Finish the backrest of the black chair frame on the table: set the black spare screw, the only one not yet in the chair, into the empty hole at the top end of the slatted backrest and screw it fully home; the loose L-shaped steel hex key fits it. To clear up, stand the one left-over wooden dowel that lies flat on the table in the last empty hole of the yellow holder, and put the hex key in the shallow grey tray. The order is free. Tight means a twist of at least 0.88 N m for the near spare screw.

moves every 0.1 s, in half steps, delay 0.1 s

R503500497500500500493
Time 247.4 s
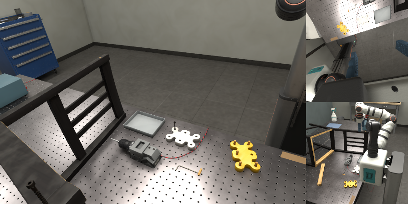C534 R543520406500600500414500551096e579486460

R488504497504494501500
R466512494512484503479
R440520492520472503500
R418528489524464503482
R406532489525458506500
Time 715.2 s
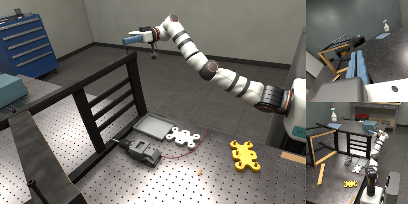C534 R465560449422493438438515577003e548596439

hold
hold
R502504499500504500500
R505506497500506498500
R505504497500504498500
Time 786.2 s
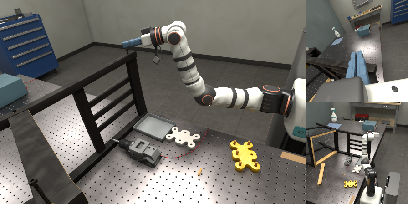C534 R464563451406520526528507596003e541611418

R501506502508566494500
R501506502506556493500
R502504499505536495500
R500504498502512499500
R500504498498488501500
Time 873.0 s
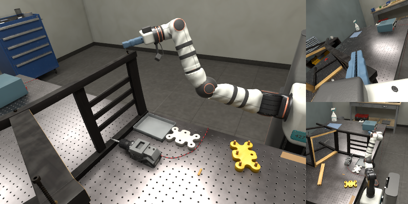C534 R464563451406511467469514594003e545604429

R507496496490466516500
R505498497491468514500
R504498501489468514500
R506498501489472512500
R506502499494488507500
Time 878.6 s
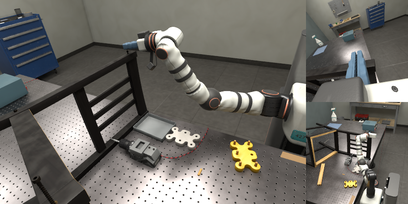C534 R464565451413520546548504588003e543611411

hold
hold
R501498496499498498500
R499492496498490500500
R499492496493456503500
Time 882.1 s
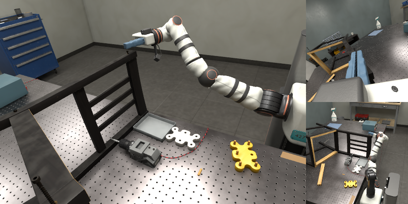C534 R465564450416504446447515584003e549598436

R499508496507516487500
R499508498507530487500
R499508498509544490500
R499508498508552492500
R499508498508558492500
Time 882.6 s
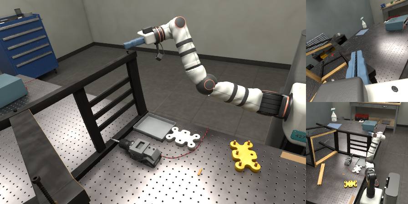C534 R464565450405513471473513595003e545605429

R498508500509570490500
R498508501509582490500
R497510503509586490500
R500510502509580490500
R500508502508566492500
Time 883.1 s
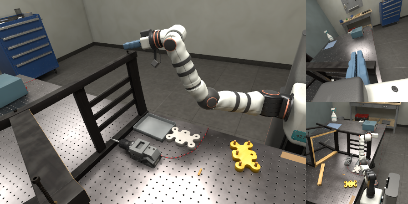C534 R465565451413521545547504588003e543610411

R500508502506556491500
R500508500506550493500
R500506498505532497500
hold
R500508498498492500500
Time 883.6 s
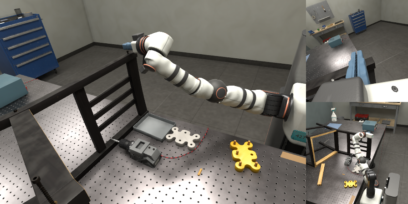C534 R465565452434521572574499568003e547600409

R499508498498474501500
R499506496497468503500
R499506496496468501500
R499506496496474501500
R499506496498478501500
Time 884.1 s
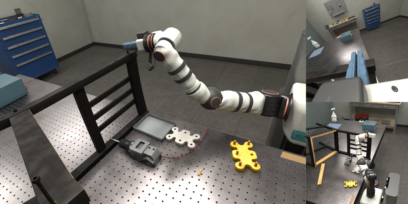C534 R465565451417521552554503584003e544608409

R499506496500486500500
R501506496500494498500
hold
hold
R501498496499498498500
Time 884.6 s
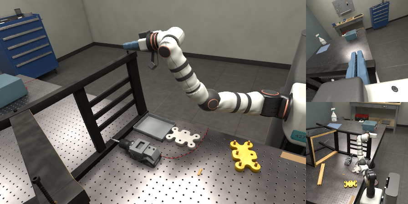C534 R465565451413519545546503589003e543611411

R499492496497490497500
R497492495493456503500
R497494493490420508500
R499494494489406512500
R505494495488406516500
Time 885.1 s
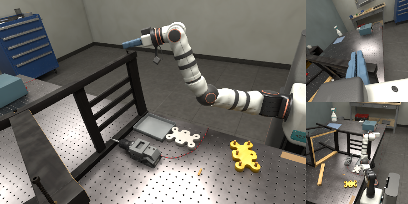C534 R463564450402518496498511599003e543608422

R511494496488426518500
R511494496490450518500
R507496496490464518500
R504498499488466516500
R503500503486466515500
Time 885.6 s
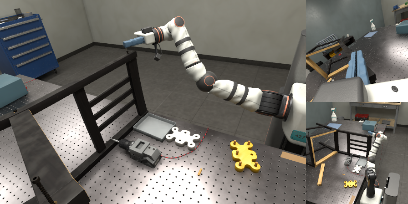C534 R464563450415499447448515584003e547601435

R508500502489474514500
R507504497
R505504495501502502500
hold
R503502495
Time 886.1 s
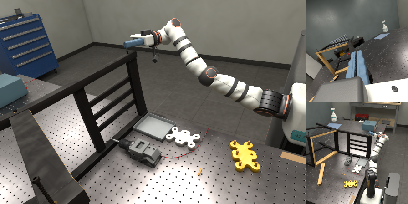C534 R465563450421492439439515578003e549600439

hold
hold
R502502499500502500500
R502504499500504498500
R503504497500506498500
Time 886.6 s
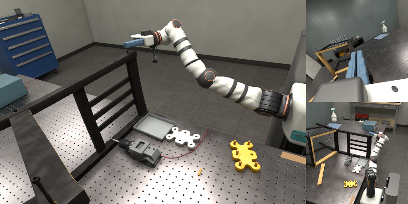C534 R465564450420492440440515578003e548603439

R505504497502506499500
R504504499503504497500
R504504499503504495500
R502504499506504493500
R503502497506502493500
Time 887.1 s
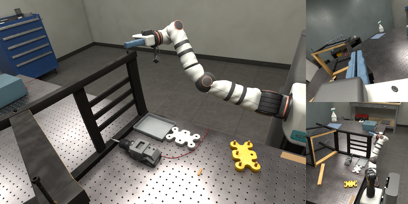C534 R465564450417496444444515582003e546605437

R503500497503502497500
hold
hold
R500504498503500495500
R501506496507502489500
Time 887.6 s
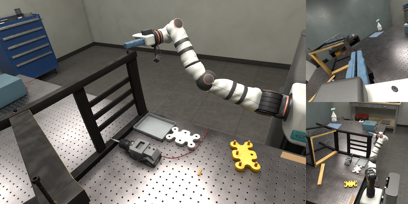C534 R465564450417500445445515582003e547602436

R499506496507504487500
R499508496507506487500
R499508496509516488500
R499508498509530488500
R499508498507542489500
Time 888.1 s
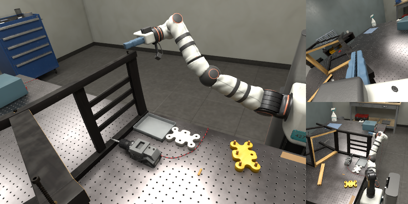C534 R465564450410511457459514590003e547600431

R498508500508552492500
R499508498508560492500
R498508500509570490500
R498508501509580490500
R497510503509586490500
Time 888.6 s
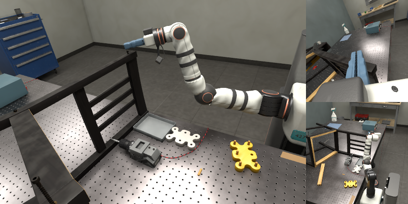C534 R465565451402518508510509599003e542612422

R500510502509580490500
R500510502509566490500
R500510502506556491500
R502508500506552493500
R500508498503534495500
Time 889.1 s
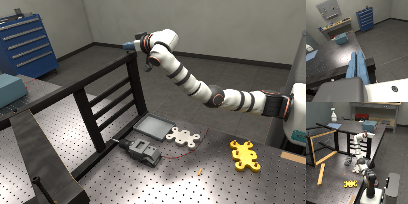C534 R465565452431521570571499570003e546602409

R500508498500512498500
R500508498498490500500
R500508498496474501500
R501508496495466503500
R501506496498468501500
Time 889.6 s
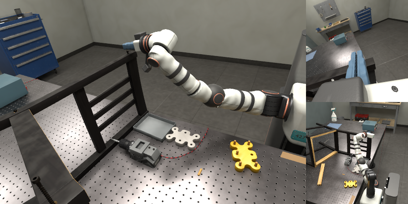C534 R465565451422520559561502580003e545607408

R501506496498474500500
R501506496496478499500
R501506496498486500500
hold
hold
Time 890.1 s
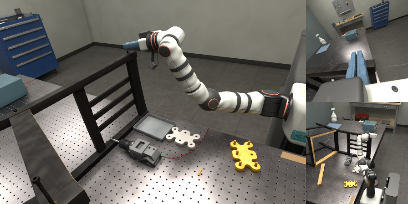C534 R465565451413519545546504589003e543611411

R501498496499498498500
R499492496497488497500
R499492498491454502500
R499494494490418510500
R500494492491406514500
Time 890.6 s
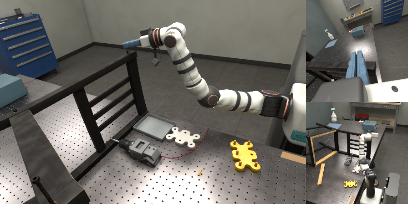C534 R464564451403520513515509598003e543609418

R505494495491406514500
R511494496488426516500
R511494496487450520500
R507496496490466518500
R504498499488470516500
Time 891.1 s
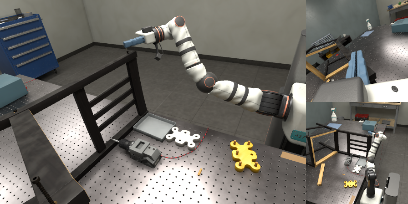C534 R465563450410505456457515589003e546604431

R506500501488470516500
R505500503488470516500
R504502501491482510500
R507502497499498504500
R504504493
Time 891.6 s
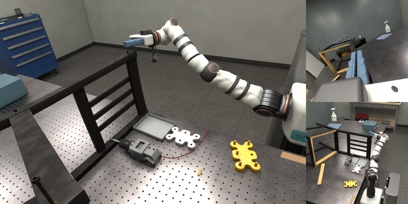C534 R465563451423490438437515576003e550599440

hold
R505502497500500500500
hold
R503500497
hold
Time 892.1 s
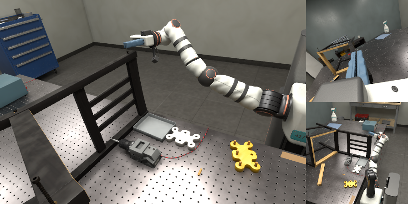C534 R465563450422490438437515576003e549601439

hold
R502504499500502500500
R503504497500504500500
R505504497502506499500
R504504499502506499500
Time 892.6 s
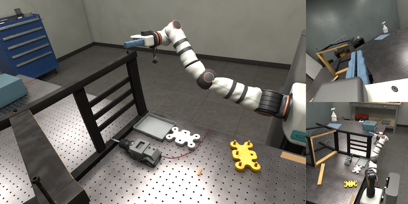C534 R466564450421490440439515578003e547604439

R504504499503504497500
R504504499503504495500
R503504497504504493500
R503502497506504493500
R503500497
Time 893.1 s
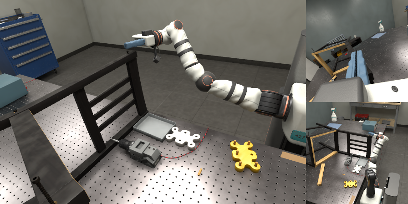C534 R466564450418495443443515581003e546606438

hold
hold
R499504498504500493500
R499506496507502487500
R499506494509504488500
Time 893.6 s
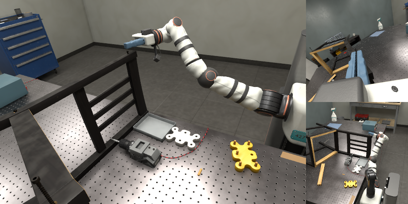C534 R465564450417501444445515582003e549599437

R499508496509506488500
R499508496509516488500
R497508497509528488500
R497508497509542490500
R498508500506552491500
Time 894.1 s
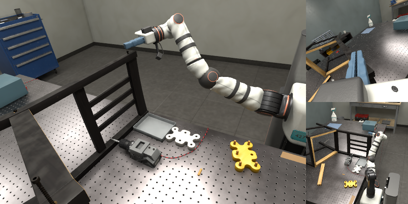C534 R465564450410512459461514591003e548599432

R499508498508558492500
R498508500509568490500
R498508501510580490500
R498510501510586490500
R500510502509584490500
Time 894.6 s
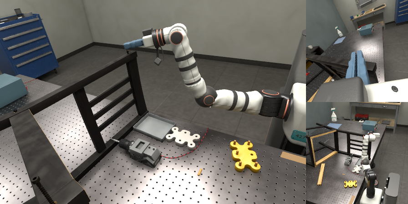C534 R465565451404519522523507597003e542612419

R500510502509570490500
R500510502506556491500
R500510502504552493500
R500508498503536495500
hold
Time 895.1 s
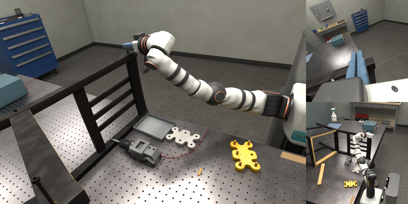C534 R465565452434520572573498568003e547601409

R500508498498494500500
R500508498496476501500
R501508496496468501500
R499506496496466501500
R501506496496472501500
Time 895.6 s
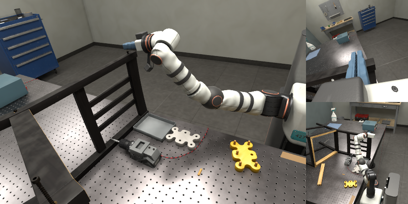C534 R465565451419521555556502583003e544608409

R501506496498476501500
R501506496498486500500
hold
hold
R501498496499498498500
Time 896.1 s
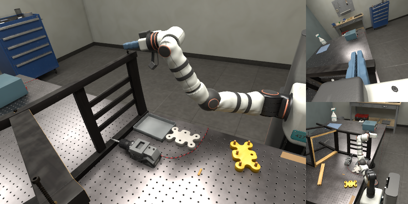C534 R465565451413520545546504588003e543611411

R499492496499488498500
R499492498493454503500
R499494494488418509500
R499494494489404514500
R505494495490406516500
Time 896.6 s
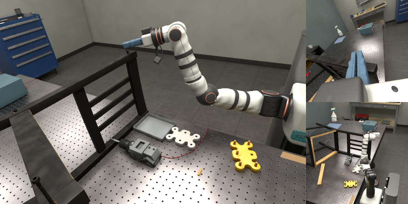C534 R464564450402519504506510599003e543609417

R511494496490426518500
R511494496490452518500
R507496496488466518500
R504498499488470516500
R505500503488470516500
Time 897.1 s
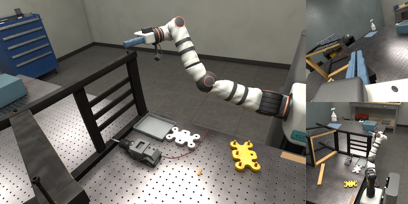C534 R465563450413501451451515586003e546604433

R506498501488470516500
R504502501492482508500
R507504497499498504500
R506504493
hold
